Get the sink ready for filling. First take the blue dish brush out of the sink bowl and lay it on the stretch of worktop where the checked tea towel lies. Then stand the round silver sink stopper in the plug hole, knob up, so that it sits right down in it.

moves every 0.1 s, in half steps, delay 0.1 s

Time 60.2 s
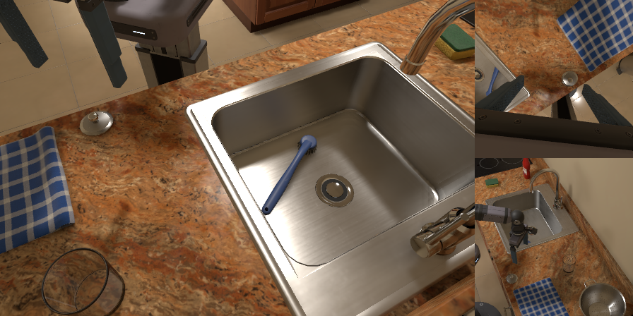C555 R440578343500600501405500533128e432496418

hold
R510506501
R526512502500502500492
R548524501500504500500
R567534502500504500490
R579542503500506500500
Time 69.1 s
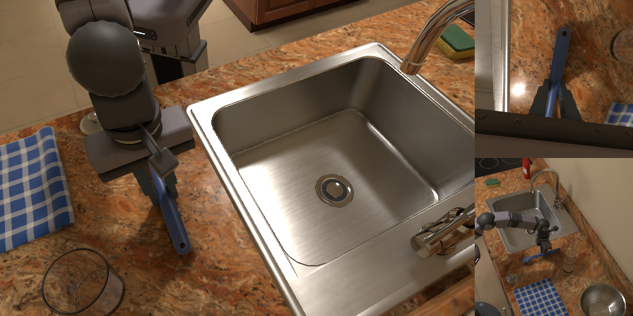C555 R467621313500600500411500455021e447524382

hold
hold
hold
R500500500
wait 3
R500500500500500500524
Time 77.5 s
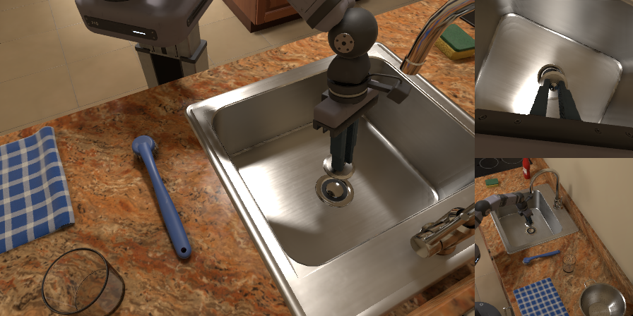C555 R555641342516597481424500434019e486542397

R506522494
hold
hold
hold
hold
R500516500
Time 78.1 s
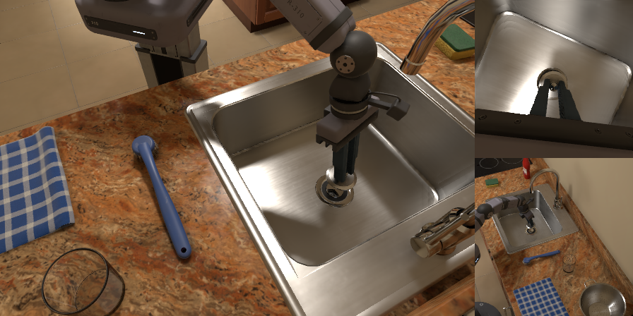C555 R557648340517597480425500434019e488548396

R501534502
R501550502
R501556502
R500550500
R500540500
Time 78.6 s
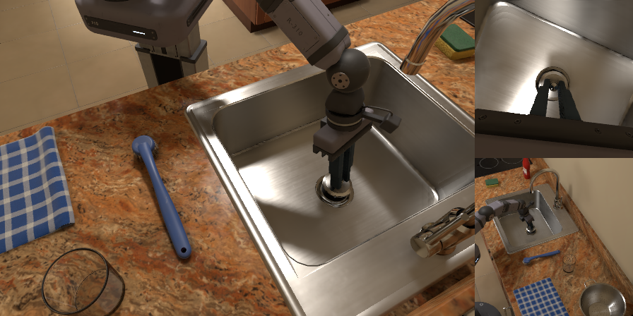C555 R557659341517597480425500434019e490557395

R502526499
R500516500
R500514500
R500516500
hold
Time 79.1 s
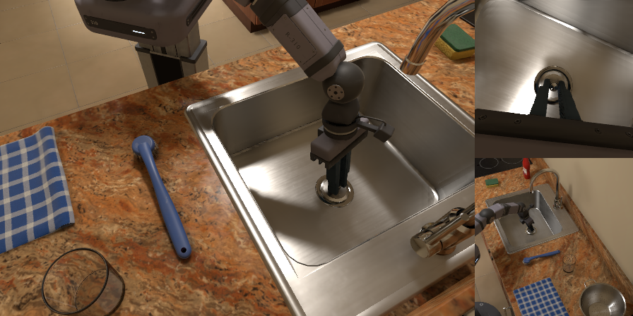C555 R557663340517596480424500435019e490560395

hold
R500510500
R498504501503500501525
R498502501
hold
R500498500
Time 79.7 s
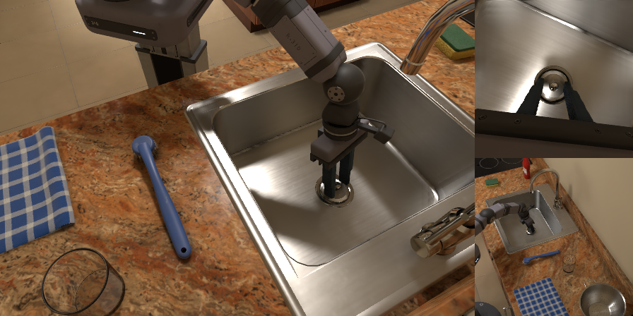C555 R557663341517597481424500435044e490560395

R500496500500500500511
R498486501
R496470505500500500521
R491444509
R490422515500500500521
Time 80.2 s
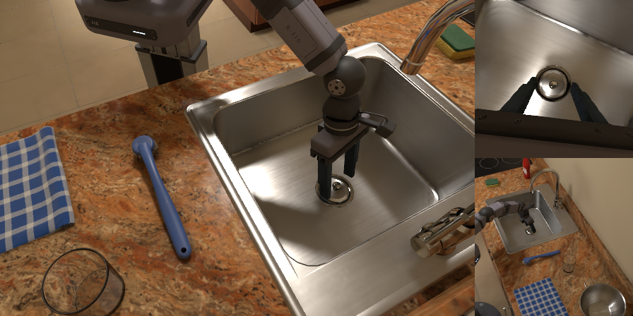C555 R556656341517597481424500435076e489552396

R485406519
R480400522501500502521
R480400522
R482410521500500500510
R484430518
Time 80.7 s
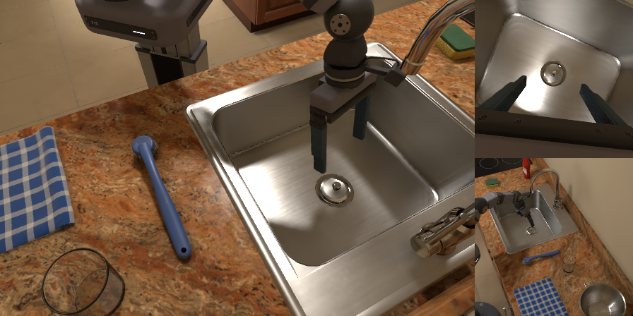C555 R551630347518596480424500435128e482529402

R489452513501500502500
R494476506
hold
hold
hold
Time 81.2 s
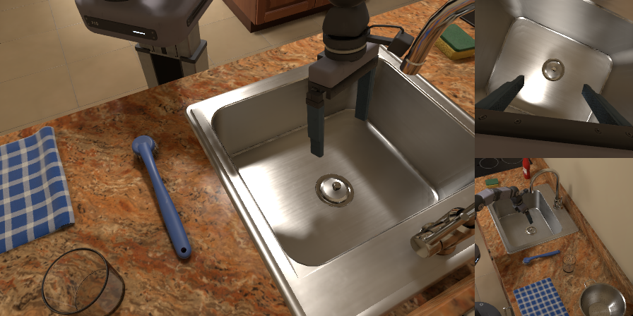C555 R550623349517597480424500435128e480525404

hold
hold
hold
hold
hold
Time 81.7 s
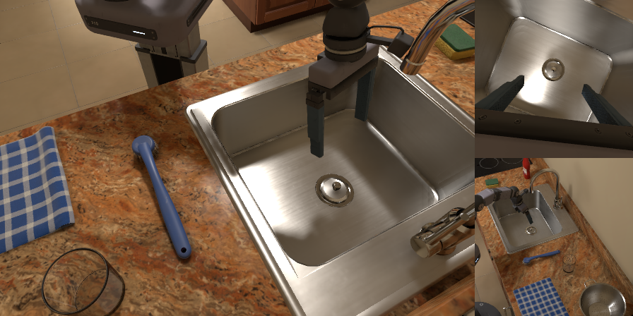C555 R550623349517597481424500435128e480525404

hold
hold
hold
hold
hold
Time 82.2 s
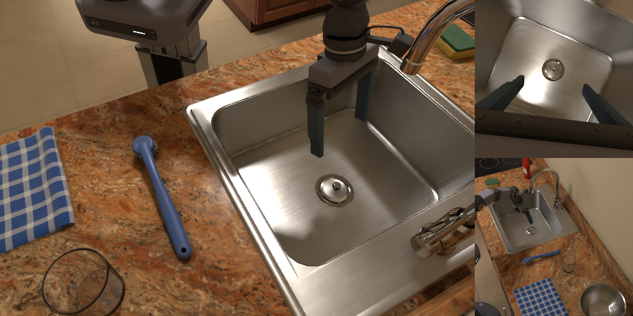C555 R550623349517597481424500435128e480525404

done
